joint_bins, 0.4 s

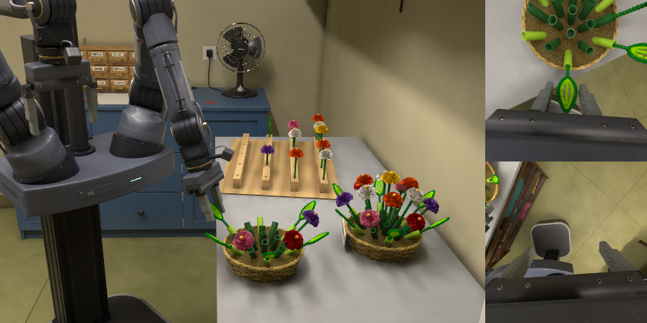R joints 0 6 16 95 -21 86 19, 389 -217 1204, 0 0 -100, 0 -100 0, 110. L joints -47 51 -37 118 -23 10 62, 453 120 908, 33 11 -94, 34 -94 0, 42. Torso joints 581. Base. Camera 1312 -613 1512, -67 64 -38, 69 73 2

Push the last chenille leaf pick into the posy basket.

128 128 128 128 128 128 128 255 119 113 124 134 128 139 126 99 128 128 128 128
